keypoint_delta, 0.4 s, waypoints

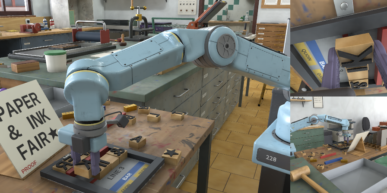R -113 337 540, 1 100 1, -88 0 48, 41. Base. Camera 388, 0 30 95, 100 0 0

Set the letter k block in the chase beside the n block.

R503511503495499502504499498 B500500500
